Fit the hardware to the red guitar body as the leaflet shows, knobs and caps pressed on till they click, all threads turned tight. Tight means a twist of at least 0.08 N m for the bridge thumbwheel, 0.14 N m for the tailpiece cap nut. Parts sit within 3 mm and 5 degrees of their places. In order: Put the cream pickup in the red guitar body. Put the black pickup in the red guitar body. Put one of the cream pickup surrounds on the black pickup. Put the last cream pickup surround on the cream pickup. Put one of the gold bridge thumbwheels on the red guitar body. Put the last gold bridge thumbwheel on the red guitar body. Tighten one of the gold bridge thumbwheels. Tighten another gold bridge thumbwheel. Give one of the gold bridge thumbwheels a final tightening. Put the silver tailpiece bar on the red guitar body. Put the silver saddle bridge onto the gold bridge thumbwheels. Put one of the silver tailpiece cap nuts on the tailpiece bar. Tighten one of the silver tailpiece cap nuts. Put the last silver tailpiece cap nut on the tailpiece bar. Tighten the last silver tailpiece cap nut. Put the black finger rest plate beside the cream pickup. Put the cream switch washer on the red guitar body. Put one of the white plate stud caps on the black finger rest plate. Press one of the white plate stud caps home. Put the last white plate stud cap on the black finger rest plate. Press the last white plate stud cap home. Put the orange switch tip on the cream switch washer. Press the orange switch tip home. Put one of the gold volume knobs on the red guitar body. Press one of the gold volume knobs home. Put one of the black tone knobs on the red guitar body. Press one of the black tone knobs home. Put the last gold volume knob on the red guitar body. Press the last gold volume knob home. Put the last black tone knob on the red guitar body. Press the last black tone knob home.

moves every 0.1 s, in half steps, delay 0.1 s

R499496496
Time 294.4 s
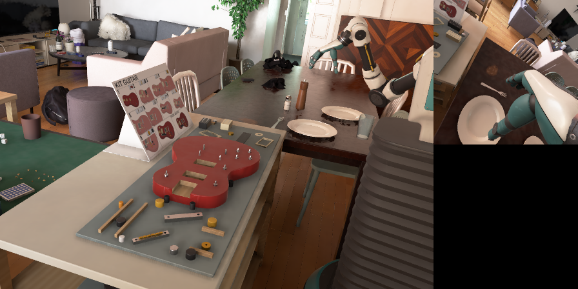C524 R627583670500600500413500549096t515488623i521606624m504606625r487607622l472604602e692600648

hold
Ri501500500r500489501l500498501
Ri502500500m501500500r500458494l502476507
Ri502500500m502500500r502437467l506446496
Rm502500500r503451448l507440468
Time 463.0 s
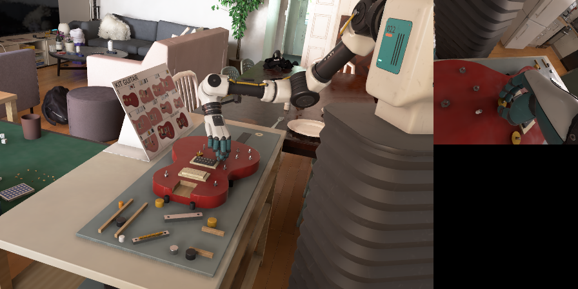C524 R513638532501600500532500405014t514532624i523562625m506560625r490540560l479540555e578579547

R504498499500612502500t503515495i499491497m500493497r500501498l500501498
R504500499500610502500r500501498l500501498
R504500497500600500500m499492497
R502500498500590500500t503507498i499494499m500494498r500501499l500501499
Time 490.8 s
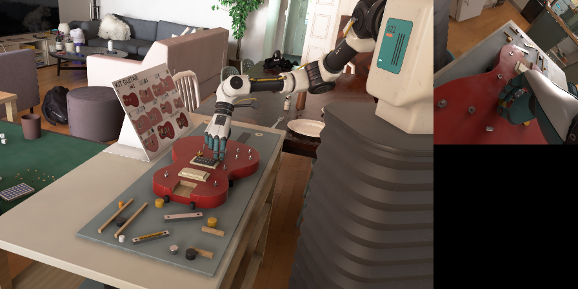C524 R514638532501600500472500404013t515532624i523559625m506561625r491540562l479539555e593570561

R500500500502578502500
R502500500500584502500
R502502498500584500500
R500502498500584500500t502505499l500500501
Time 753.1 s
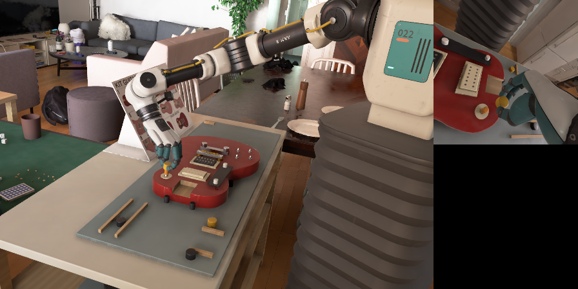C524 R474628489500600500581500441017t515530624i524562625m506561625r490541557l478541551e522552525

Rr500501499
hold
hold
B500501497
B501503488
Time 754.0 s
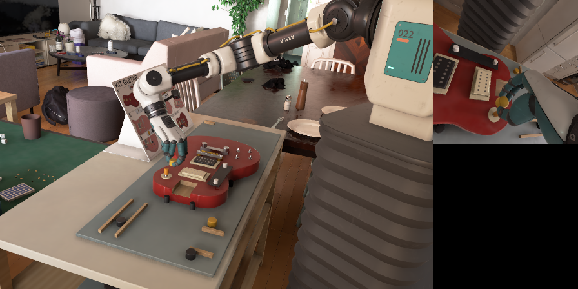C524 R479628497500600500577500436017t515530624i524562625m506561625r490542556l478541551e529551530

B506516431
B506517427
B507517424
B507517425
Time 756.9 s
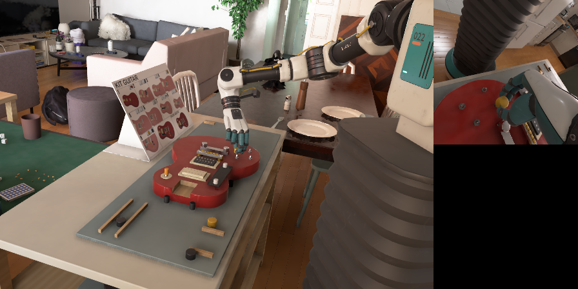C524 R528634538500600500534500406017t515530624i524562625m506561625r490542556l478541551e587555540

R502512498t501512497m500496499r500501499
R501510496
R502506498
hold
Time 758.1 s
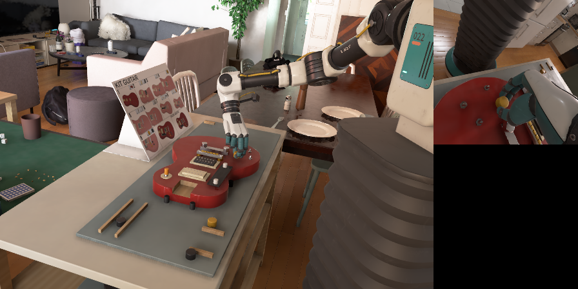C524 R528637538500600501534501406017t515530624i524562625m506561626r490543556l478541551e587559538

R504494497t500498500i500502500m500502500
R502492500t500496500i500504500m500505500
R502488498t500493499i500508499m500510499r500499502l500499501
R500484498t501494500m500508500r500498506l501497503
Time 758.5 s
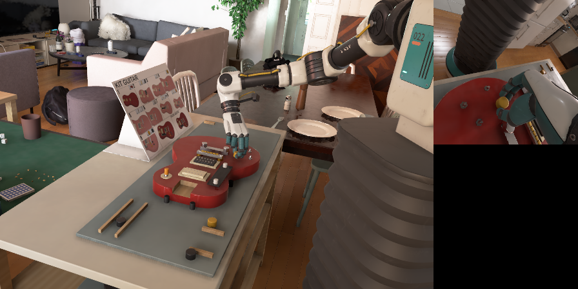C524 R529637538500600500535500406022t514527624i524564626m506564626r490543556l478541551e587558538

R501476496t501498500i500504500r500498506l501498505
R501468494m500501500r500497504
R507472479t500501500r500500504l500500502
R513484466500502500500r500501503l500500502
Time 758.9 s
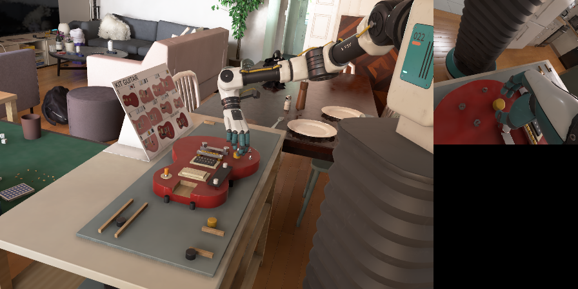C524 R529633538500600501535501406034t515522624i524571625m506571625r490540562l479539556e587554541

R515502466r500501503
R509512477l500500502
R504518487
R501518496l500500502
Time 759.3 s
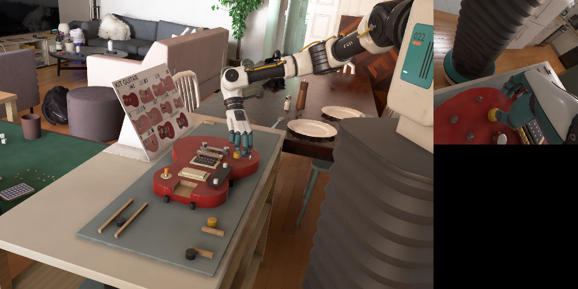C524 R531633532500600501534501406034t515522624i524571625m506571625r490540565l478539558e590551543

R500516498
R502522498
hold
R504520497t498500501
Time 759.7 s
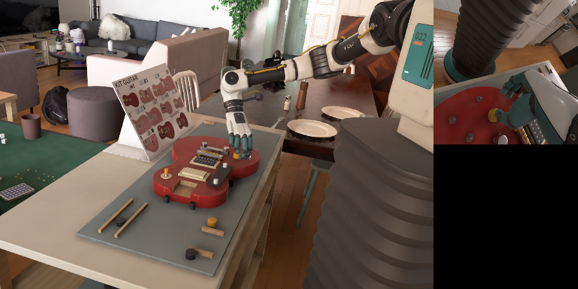C524 R531634532499600502534502406033t516523624i524571625m506571625r490540566l478539560e590554541

hold
hold
R504506497
R502494500t498499502
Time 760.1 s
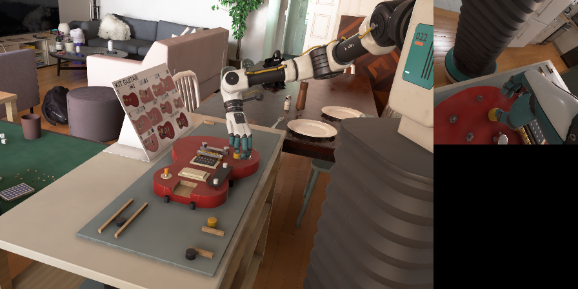C524 R531634532499600503534503406032t516524624i524571625m506571625r490540566l478539560e590554541

R497486510t498499501
R491482523t498498501
R490492528t500499500
R489508526t501500499
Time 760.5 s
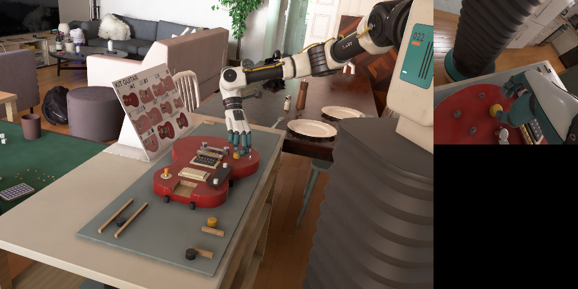C524 R529633536500600501534501406034t514522625i524571625m506571625r490540566l478539560e589552542

R494522515
R499526504
R502518498
hold
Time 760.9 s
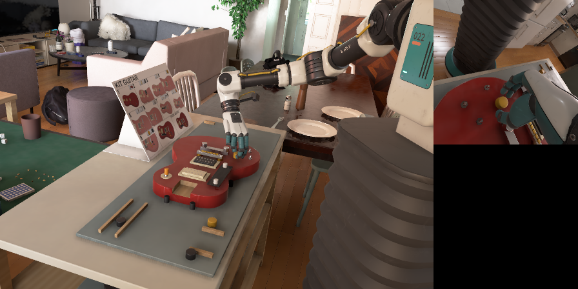C524 R528637539500600500534500406033t515523624i524571625m506571625r490540566l478539560e586558538

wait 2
Rt500504500i500495500m500495500
hold
Rt500504500i500494500m500495500
Rt500504500i500494500m500495500
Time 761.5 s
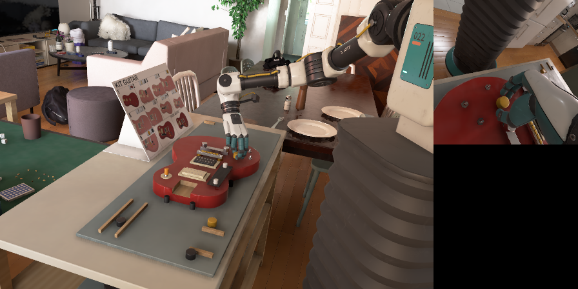C524 R528638539500600500534500406027t515526624i524567626m506567625r490540566l478539560e586559538

Ri500494500m500495500
Rt500504500i500499500m500495500
Rt500501500i499498500m500499500
Rt501505499i499496499m500498499r500500499l501501498
R500496498t501504499m500499499r500500497
R500494498l501500497
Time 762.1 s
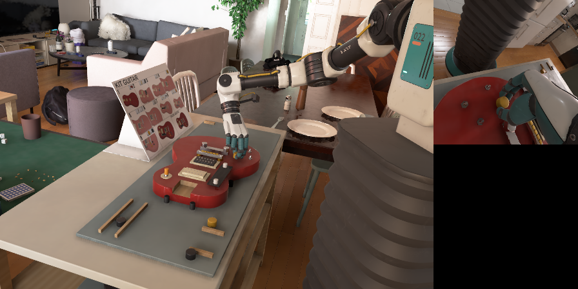C524 R529638538500600500534500406019t515529624i524563626m506563626r490540565l478539559e586559538

R500490498t500503499m500498499r500500497l500500498
R500488500l500500498
Rr500501498
Rm500497498l500501499
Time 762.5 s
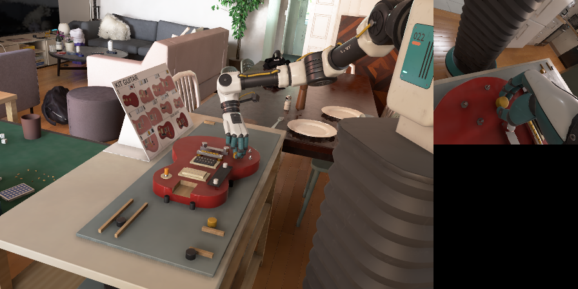C524 R528637539500600500534500406019t515529624i524563626m506564626r490540562l479540556e586559538

R502492498t500503499i499495498m500496498r500501498l500501499
Rl500501499
Rl500500499
Ri500497499m500497499
Rt500501500i500499500m500499500
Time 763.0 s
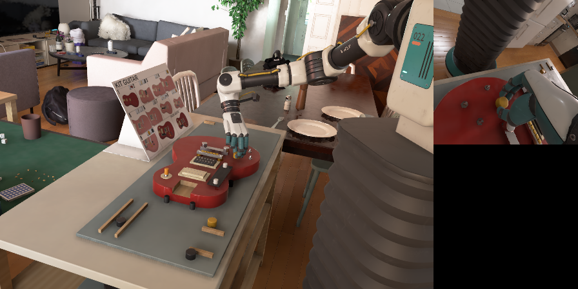C524 R528637539500600500534500406019t515529624i524563626m506564625r490542560l478541554e587558538

R500492498500498500500t500499500i500501500m500501500l500500501
Rt500496500i500503500m500503500r500500501
R502492498t500494500i499505500m500505500
R502488498i499508499m500506499r500500502l500500502
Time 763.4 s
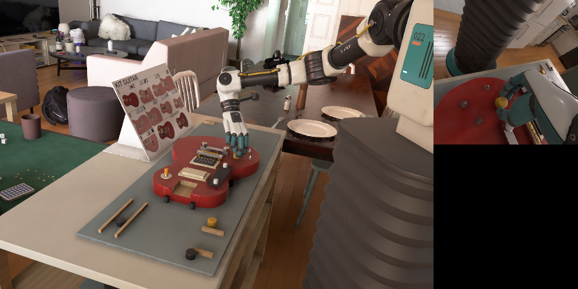C524 R528636539500600500535500406024t515527624i524566626m506567626r490542560l478541555e586558538

R501482496i500505499
R499472494i500502500m500502500r500500502
R494462489500502500500t500499500r500500502l500500502
R477462469500510500500
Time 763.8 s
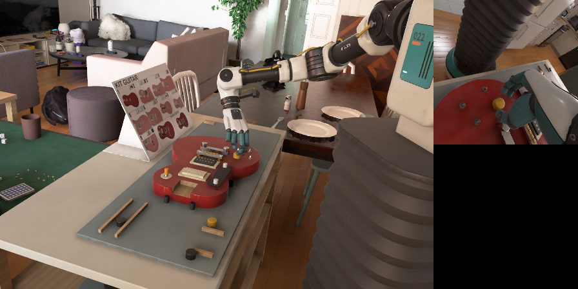C524 R528633538500600500535500406034t515523624i524572625m506572625r490541562l478540557e587555540

R458468447500518500500r499500502
R439478426500524500500l501499501
R432488417500526500500
R427496409498528500500r500499501
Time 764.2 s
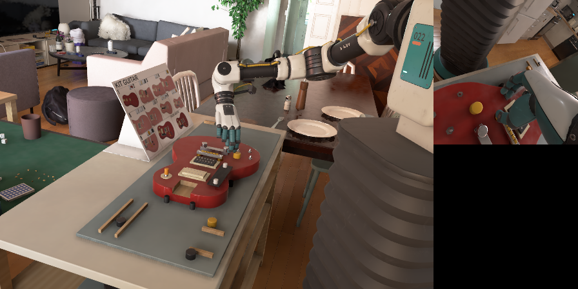C524 R519628528500600501523500403034t515523624i524572626m506572625r490541564l478540559e585555540

R425496410500528502500l500499501
R427496409500528502500r500499501
R427496409500530502500
R427498409500530500500
